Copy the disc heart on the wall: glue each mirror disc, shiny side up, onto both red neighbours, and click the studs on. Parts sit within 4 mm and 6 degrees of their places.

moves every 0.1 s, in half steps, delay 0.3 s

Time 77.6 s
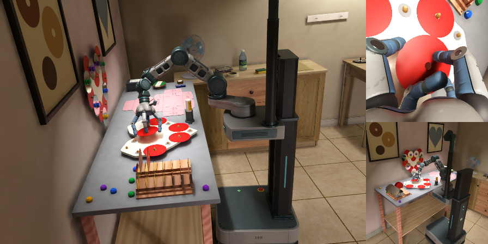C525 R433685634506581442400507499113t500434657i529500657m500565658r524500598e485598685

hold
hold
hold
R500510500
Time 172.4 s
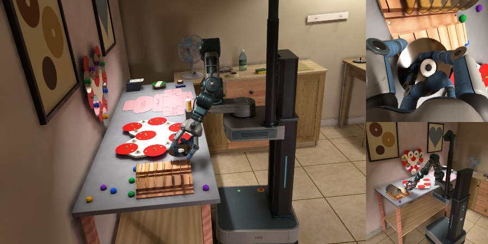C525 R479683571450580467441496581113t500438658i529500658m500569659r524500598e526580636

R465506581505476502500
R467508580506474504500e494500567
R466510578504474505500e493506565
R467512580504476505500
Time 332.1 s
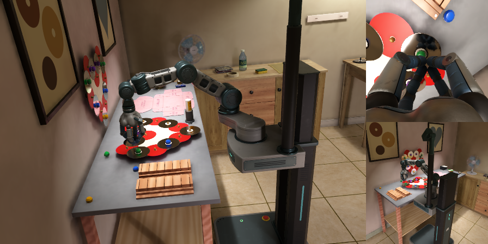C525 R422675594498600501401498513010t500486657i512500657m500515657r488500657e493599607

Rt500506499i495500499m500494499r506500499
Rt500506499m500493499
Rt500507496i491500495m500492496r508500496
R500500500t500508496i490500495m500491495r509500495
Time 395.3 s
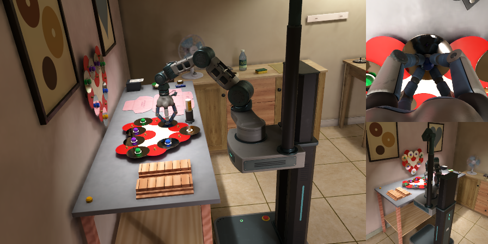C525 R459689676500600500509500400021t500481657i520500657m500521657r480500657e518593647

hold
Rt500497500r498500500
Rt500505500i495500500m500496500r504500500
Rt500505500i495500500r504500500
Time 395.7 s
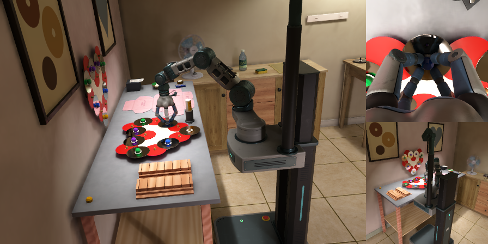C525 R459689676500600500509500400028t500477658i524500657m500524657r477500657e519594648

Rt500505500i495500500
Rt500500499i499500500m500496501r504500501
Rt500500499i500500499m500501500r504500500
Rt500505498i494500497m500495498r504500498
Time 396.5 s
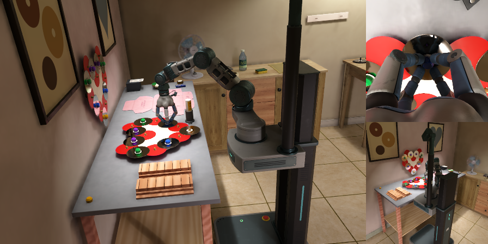C525 R459689676500600500509500400023t500480657i522500658m500521658r480500658e519594648

R499514498t500506498i489500495m500491496r508500496
R500520500t500504499i493500497m500494498r504500498
R500526500i492500497r505500498
R500532500t500506498i491500496m500493497r506500497
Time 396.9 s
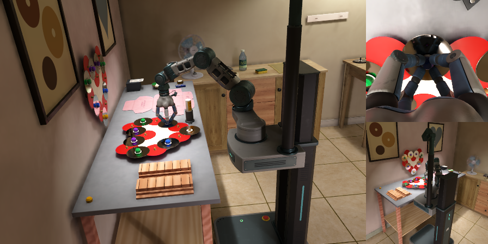C525 R459689676500600500509500400019t500482657i520500657m500519657r482500656e519594648

R500536500t500507497i489500496m500491496r508500497
Ri488500495m500490496r509500496
R501532497t500508496i487500494m500488495r510500496
Rt500509496i486500493m500487494r511500495
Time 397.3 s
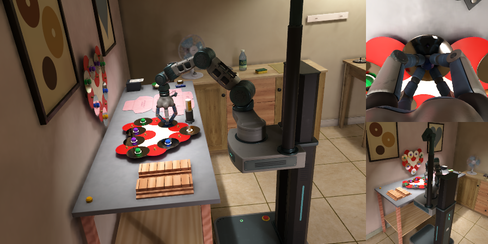C525 R459690676499600500509500400021t500481657i520500657m500521657r481500656e518595648

Ri485500493m500486494r512500494
Rt500508497i488500495m500489496r510500496
Rt500503499i496500499m500496499r503500499
Rt500499500i501500500m500501500r499500500
Rt500497500i503500500m500503500r497500500
Rt500496500i504500500m500504500r497500500
Ri504500501
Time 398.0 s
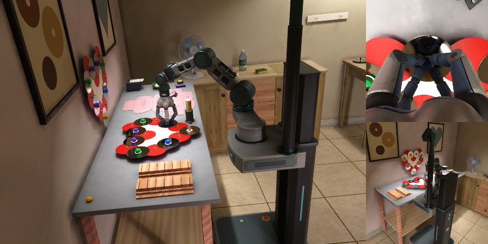C525 R459690676499600500509501400021t500481657i521500657m500521656r481500656e518595648

R499522498r497500501
R499508498t500496502i504500503m500504502
R499494498t500495502i505500503m500505502
R502492499t500496502i505500503m500504502r497500501
R502494499m500500501r500500501
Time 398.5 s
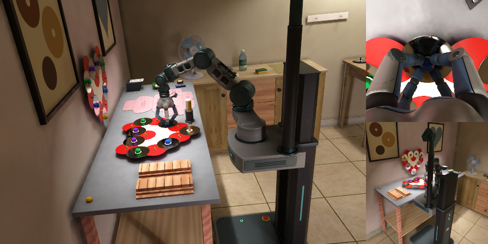C525 R459691676499600500509500400023t500480655i521500655m500522655r479500655e518595648

Ri501500500r499500500
Rt500499500m500499500r499500500
Rt500505500i494500499m500496500r503500501
Rm500496500r503500501
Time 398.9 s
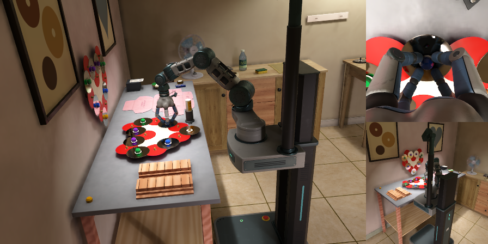C525 R459690676500600500509500400032t500475657i526500658m500526657r476500656e518594648

Ri495500500m500496500r503500501
Rt500499500i495500500m500496500r505500500
R500500500t500499500i501500500m500496500r505500500
Rt500503499i497500499m500498499r502500499
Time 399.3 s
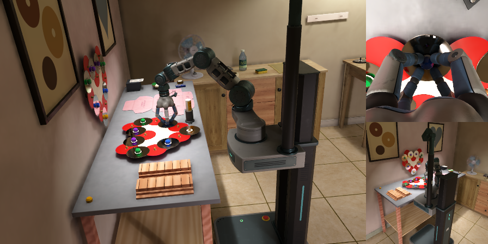C525 R459690676500600500509500400025t500478658i522500657m500522657r478500657e518594648

Rt500507497i491500496m500493496r508500496
Rt500509496i488500494m500490494r511500494
Rt500507497i489500495
Rm500490496
hold
R500496500
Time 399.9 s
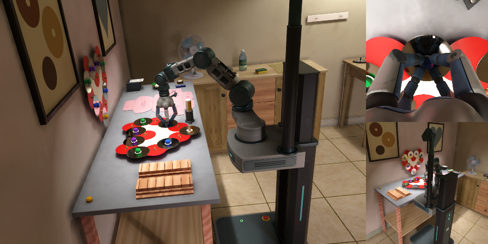C525 R459690676500600500509500400022t500480657i521500657m500520657r480500657e518594648

R500492500
hold
Rt500508497i487500494m500488494r512500494
Rt500509496i485501493m500486493r514501493
Rt500510496
Rt500507497i489500495m500489495r511500495
Rt500502499i496500498m500496498r504500498
Rt500499500i501500500m500501500r499500500
Rt500497500i503500500m500503500r497500500
Rt500495500i505500500m500505500r495500500
Rt500491500i509500500m500509500r490500500
Ri507500500
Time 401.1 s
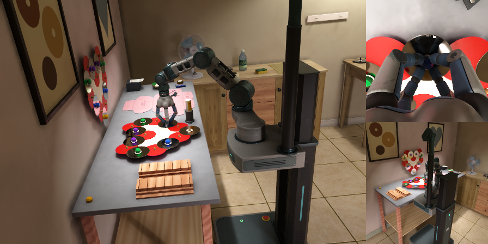C525 R459689676500600500509500400023t500479657i521500658m500521657r480500657e518594648

hold
hold
hold
R500496500
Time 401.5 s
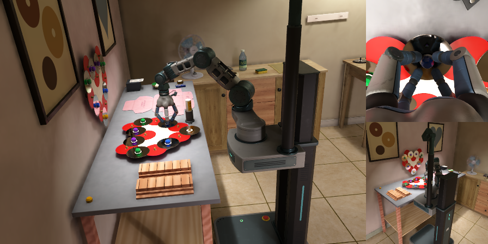C525 R459689676500600500509500400035t500472657i527500658m500527657r473500657e519594648

R499480498
R495464489
R480462454499504503500
R463472418497508504500
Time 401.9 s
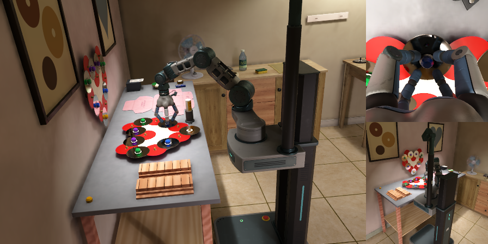C525 R459688676500600500509500400041t500470657i530500657m500530657r470500657e519594648

R451484393496508506500
R445492384496510506500
R444496383494510507500
R446496382494510507500
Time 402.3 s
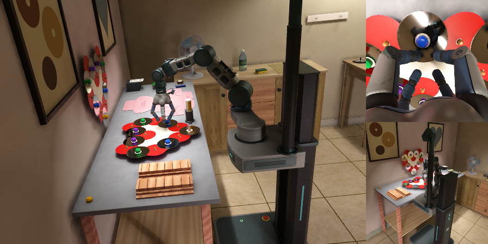C525 R453681664497600499505499400041t500470657i530500657m500530657r470500657e519590643

R446496382494510507500e476506458
R446496382496510506500
R447498384497510508500
R443498381495510509500
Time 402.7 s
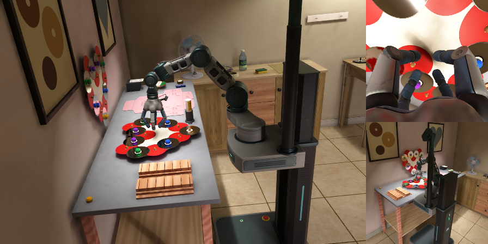C525 R441680639492600496498496400041t500470657i530500657m500530657r470500657e514588633

R446498382495510509500
R446498382494510507500
R446500382494510507500
R444500383494508507500
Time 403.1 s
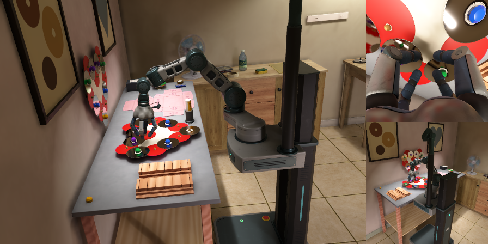C525 R429680613486599494491493401041t500470657i530500657m500530657r469500657e507590623

R445502384494508507500e460524444
R446502382495510509500e459528437
R446502382494510507500e458530436
R446502382493510508500
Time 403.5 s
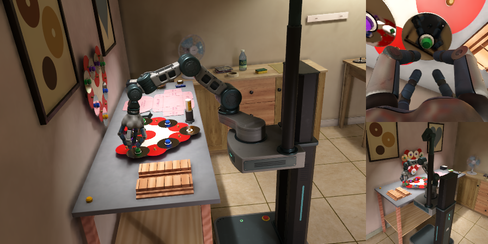C525 R418679588481598492484489402041t500470657i530500657m500530657r469500657e498592611

R445504384493510508500
R446502382495510509500
R446504382495510509500
R446504382494510507500
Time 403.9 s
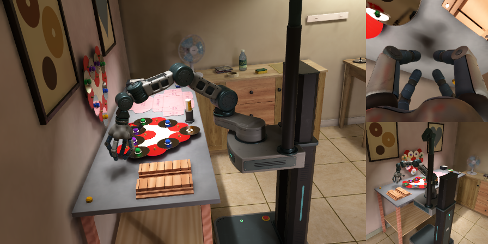C525 R406680563476597490477484404041t500470657i530500657m500530657r469500657e488599597

R445504384493510508500
R445506384494508510500
R450518391495508509500e467564412
R455530406494508507500e471562421
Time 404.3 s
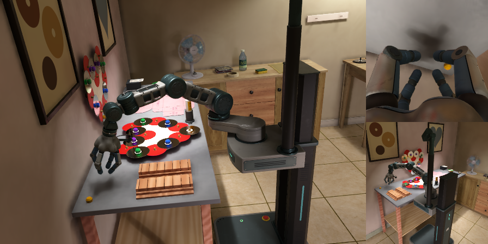C525 R394681537471595488471479407041t500470657i530500657m500530657r469500657e478607580

R470538437496508506500e481548442
R482534467496506506500
R492520488497502504500
R496508500
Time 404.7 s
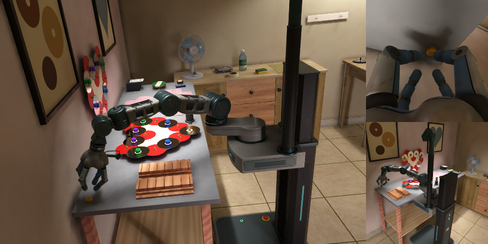C525 R384686515466593486466474409041t500470657i530500657m500530657r469500657e470619561

hold
hold
hold
hold
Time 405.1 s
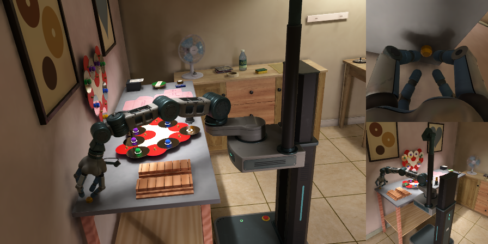C525 R382689512464592486465472410041t500470657i530500657m500530657r469500657e469623557

R501504502t500511500i488500500m500489500r512500500
R501506502
R501508502t500511500i489500500m500489500r511500500
R502508499t500506498i490500496m500490496r509500496
R502508499t500502500i498500500m500497500r503500500
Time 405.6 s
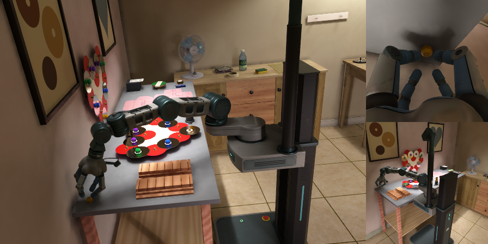C525 R382690513464592486466472410037t500472657i528500658m500528657r472500657e469623557

R503508501t500506497i490500495m500490495r510500495
R503508501t500500501i502500502m500501502r499500502
R503508501t500504498i493500497m500494497r506500497
R501508502t500497502i503500502m500504502r496500502
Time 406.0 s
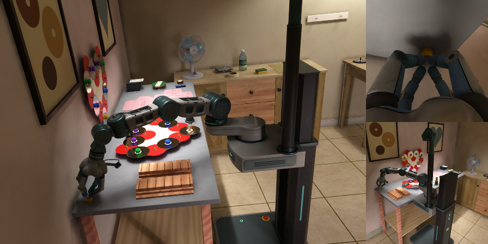C525 R383691513464592486465472410014t500483656i515500656m500516656r484500656e469624557

R501508502i504500502m500504502r496500502
R501508502
R503508501
R503508501
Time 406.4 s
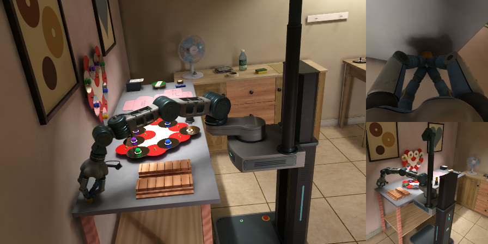C525 R383693513464592486466472410008t500486656i512500655m500513655r487500655e469624558

R503508501
R512504503504500494500
R524502509505500487500
R532498511507500481500
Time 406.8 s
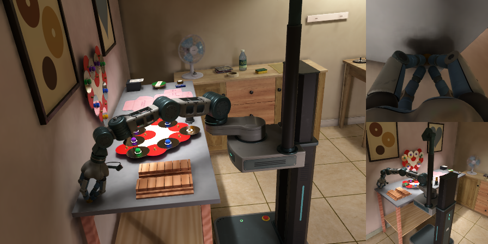C525 R384695513464592486465472410015t500483658i517500658m500517657r483500657e469624558

R536498516509500478500
R538498515509500478500
R540500514509500478500
R541500516509500476500
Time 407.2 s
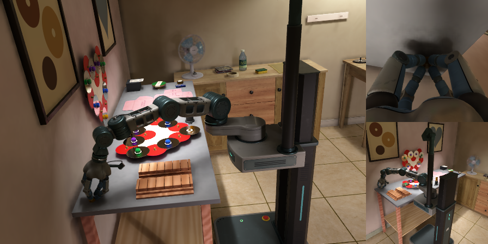C525 R388695515471595488463478410015t500483658i517500658m500517657r483500657e469623557

R538500515509500476500
R535502512509500478500
R532502511507500483500
R520502506504500489500
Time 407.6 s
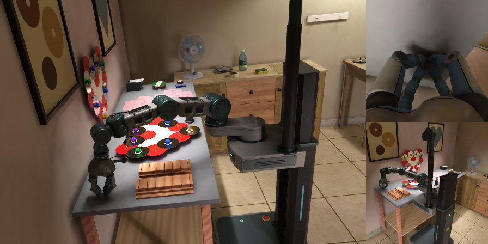C525 R397695518487599495461490409016t500483658i517500658m500517657r483500657e468622556

R509502505502500495500
hold
hold
hold
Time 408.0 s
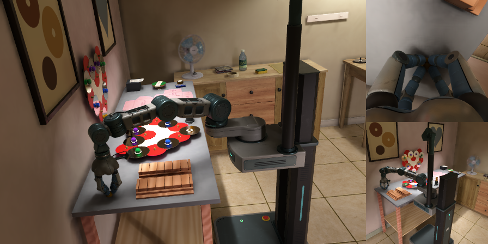C525 R403695520499600499460499408016t500483658i517500658m500517657r483500657e467622554

hold
R497506499t500494500i506500500m500506500r494500500
R497508499t500490500i510500500m500512500r488500500
R497508499m500513500r487500500
Rm500508500r493500500
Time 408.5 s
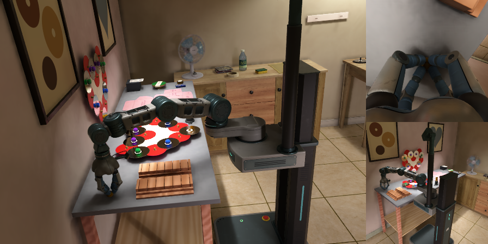C525 R404695521500600500460500408016t500483658i517500658m500517657r483500657e467623554

R500502500m500501500r499500500
R500504500
R500506500m500498500r502500500
R500506500
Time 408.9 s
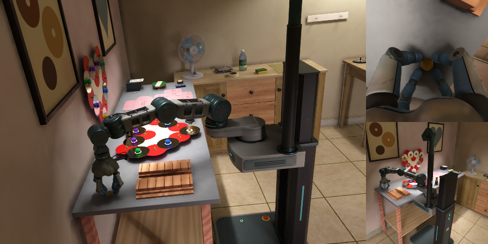C525 R403696521500600500460500408037t500473658i526500658m500529657r471500657e467624554

R500506500e498512501
R498504501
R498502501
hold
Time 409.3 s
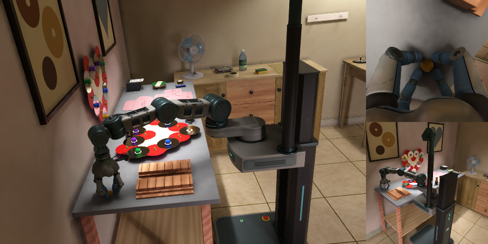C525 R403697521500600500460500408036t500473658i527500658m500527657r473500657e467624554

hold
Rt500505500i495500500m500496500r504500500
hold
Rt500505500i495500500m500496500r505500500
Rt500505500i494500500m500495500r505500500
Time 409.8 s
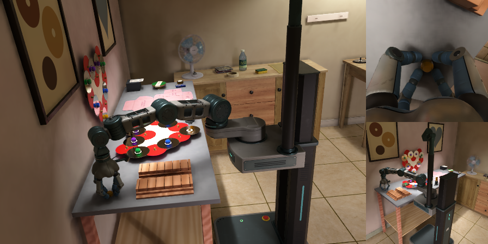C525 R403698521500600500460500408035t500473658i527500658m500527657r473500657e467625554

Rt500505500i495500500r505500500
Rt500505500i499500500m500498500r499500500
Rt500503498i494500497m500495497r505500497
R500502500t500507496i488500494m500489495r512500495
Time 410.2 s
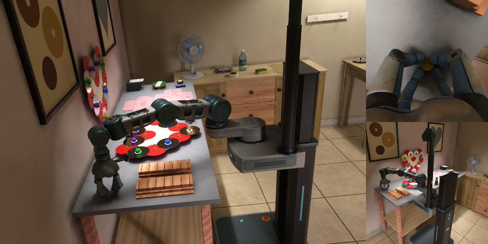C525 R403698521500600500460500408025t500479658i521500658m500523657r478500657e467625554

Rt500510494i483500491m500484492r517500492
Rt500509495i484500492r515500493
hold
hold
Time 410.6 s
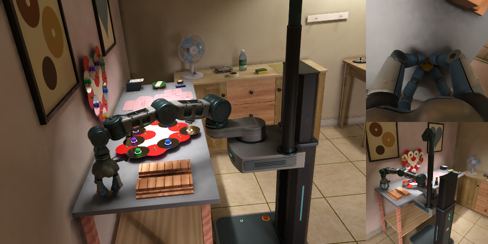C525 R403698521500600500460500408022t500481657i520500658m500522657r479500657e467625554

R500492500
R500488500
R500490500
hold
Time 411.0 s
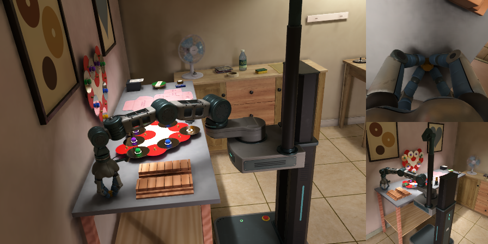C525 R403698521500600500460500408021t500481657i519500657m500521657r480500657e467625554

R500498500
hold
R500496500
R500480500
R504460503
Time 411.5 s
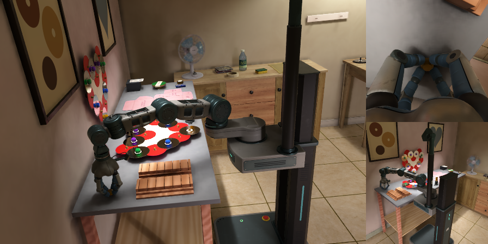C525 R403696521500600500460500408021t500481657i519500657m500521657r480500657e467625554

R512448516
R523446535
R540462561
R555482578
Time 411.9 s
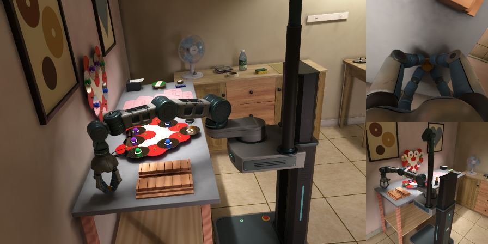C525 R404691521500600500460500408021t500481657i519500657m500521657r480500657e467622554

R562492588
R564492587
R563492585
R561492586e553460574
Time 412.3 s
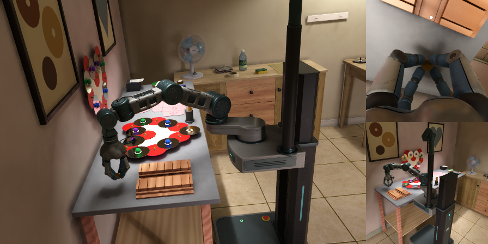C525 R411684532499600500460500408021t500481657i519500657m500521657r480500657e474609567

R562494588
R562494588
R561494586
R561496586
